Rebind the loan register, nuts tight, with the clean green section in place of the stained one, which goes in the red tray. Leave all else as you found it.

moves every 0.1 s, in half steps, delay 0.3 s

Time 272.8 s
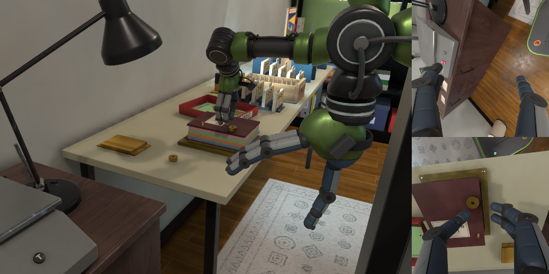C523 R516595508500600501456500410036t500474645i512526647m488526647e588525464 L526571364441581506581559494126t500575645i512426647m488426647e625501340

R394548459
R399556462
R410558467
R424552473
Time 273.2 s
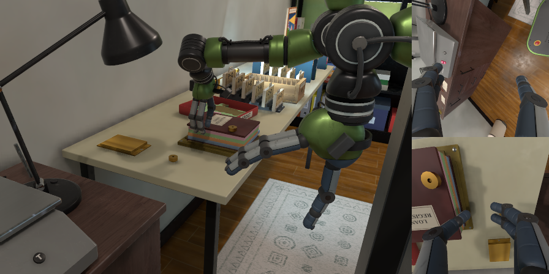C523 R497600500500600501456501410036t500474645i512526647m488526647e574527470 L526571364441581506581559494126t500575645i512426647m488426647e625501340

R445538482
R464526489
R483514496
hold
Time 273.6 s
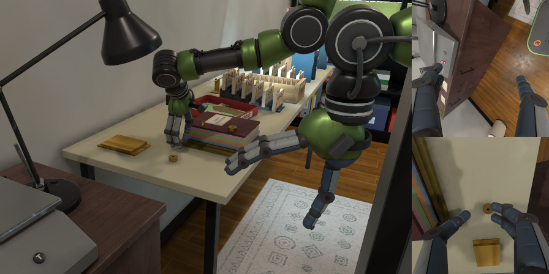C523 R482609493500600500456501410036t500474645i512526647m488526647e556525473 L526571364441581506581559494126t500575645i512426647m488426647e625501340

hold
R501502503
hold
hold
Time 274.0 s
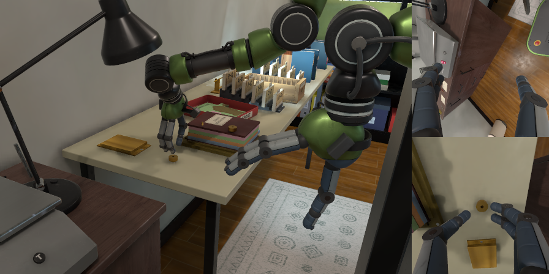C523 R479611492500600500456500410036t500474645i512526647m488526647e550524473 L526571364441581506581559494126t500575645i512426647m488426647e625501340

R499514502
R498526503
R498538503
R500540504
R501538503
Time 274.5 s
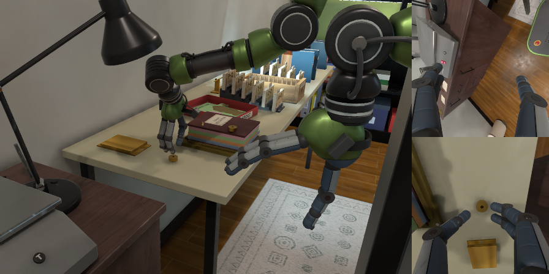C523 R478612492500600500456500410036t500474645i512526647m488526647e550524473 L526571364441581506581559494126t500575645i512426647m488426647e625501340

R501532503
R501522503
R501512503
hold
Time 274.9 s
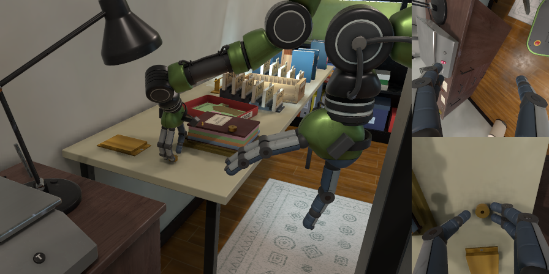C523 R478618492500600500456500410036t500474645i512526647m488526647e547523473 L526571364441581506581559494126t500575645i512426647m488426647e625501340

Rt500504500i500495500m500495500
Rt500505500i500494500
Rm500495500
Rt500505500i500494500m500494500
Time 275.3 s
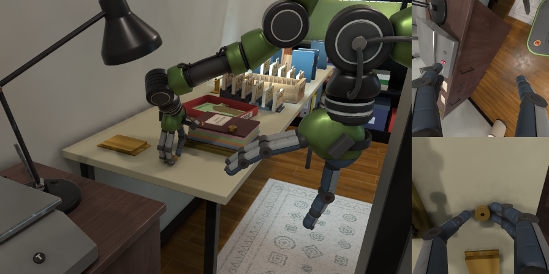C523 R478620493500600500456500410035t500474645i512526647m488526647e545523473 L526571364441581506581559494126t500575645i512426647m488426647e625501340

Rt500505500i500494500m500494500
Rt500501500i500499500m500499500
Rt500502499i500498499m500498499
Rt500507497i500495497m500495497
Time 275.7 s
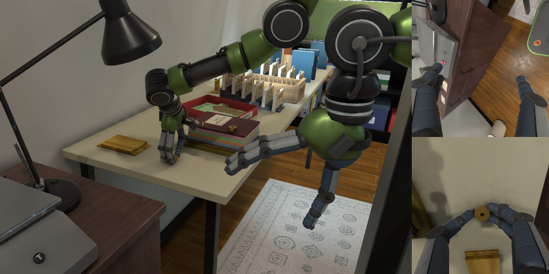C523 R478620493500600500456500410023t500480645i512520647m488520647e545523473 L526571364441581506581559494126t500575645i512426647m488426647e625501340

Rt500510496i500492497m500492497
hold
Rt500510497i500492498m500492498
hold
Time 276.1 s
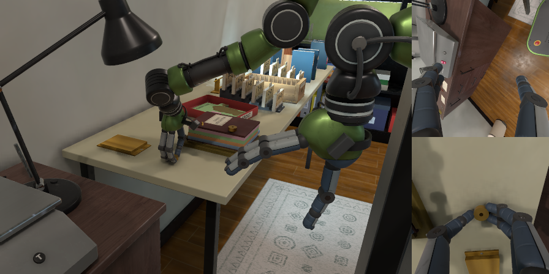C523 R478620493500600500456500410019t500482645i512517646m488518646e545523473 L526571364441581506581559494126t500575645i512426647m488426647e625501340

hold
hold
R501492503
R501480503
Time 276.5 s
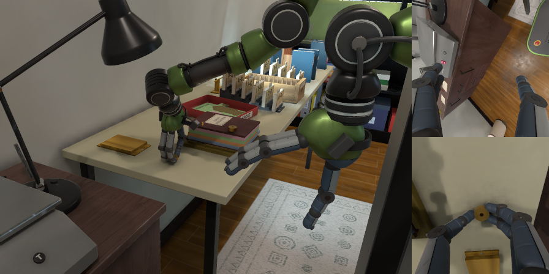C523 R478620493500600500456500410018t500483644i512517646m488518646e545523473 L526571364441581506581559494126t500575645i512426647m488426647e625501340

R503458507
R507440511500496500500
R512436519500484500500
R519442526498470499500
R524450534498460499500
